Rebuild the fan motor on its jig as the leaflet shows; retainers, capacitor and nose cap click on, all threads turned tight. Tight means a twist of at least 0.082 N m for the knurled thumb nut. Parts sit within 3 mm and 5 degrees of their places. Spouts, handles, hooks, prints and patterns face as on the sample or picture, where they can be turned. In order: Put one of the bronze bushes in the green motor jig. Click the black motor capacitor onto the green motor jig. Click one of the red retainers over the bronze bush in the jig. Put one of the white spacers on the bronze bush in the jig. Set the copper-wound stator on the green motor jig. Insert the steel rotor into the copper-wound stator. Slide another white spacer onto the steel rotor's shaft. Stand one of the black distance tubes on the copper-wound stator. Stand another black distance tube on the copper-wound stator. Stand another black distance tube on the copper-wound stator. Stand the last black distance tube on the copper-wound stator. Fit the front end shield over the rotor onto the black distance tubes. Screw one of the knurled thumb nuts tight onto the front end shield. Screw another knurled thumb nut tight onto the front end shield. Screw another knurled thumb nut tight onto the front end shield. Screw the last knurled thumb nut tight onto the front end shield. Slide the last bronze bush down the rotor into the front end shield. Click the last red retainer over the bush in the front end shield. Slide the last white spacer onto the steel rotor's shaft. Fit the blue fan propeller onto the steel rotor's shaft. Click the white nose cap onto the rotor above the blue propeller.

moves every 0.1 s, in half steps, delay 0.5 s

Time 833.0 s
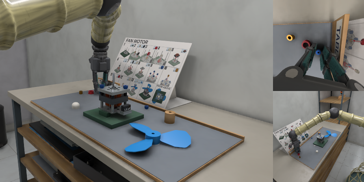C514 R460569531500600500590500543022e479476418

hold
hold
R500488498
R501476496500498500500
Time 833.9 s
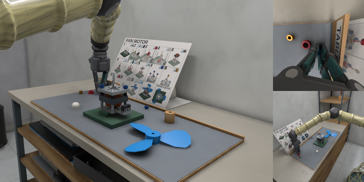C514 R460569531500600500590500543010e478475418

R527458422498466500500e557462433
R525460423498464500500
R527462422498464500500
R527462422498466500500
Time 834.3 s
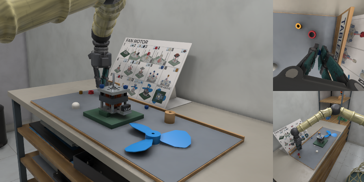C514 R463562523501600500584499555010e486468410

R527462422498466500500
R527464424498464500500e548484427
R527464424498464500500e550490424
R527466422498464500500
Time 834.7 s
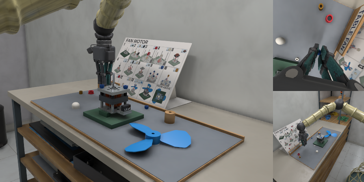C514 R468554506501600500567499575010e499459395

R527466422498466500500
R526472427498468500500
R525480435498470500500e535502435
R518492450498476500500
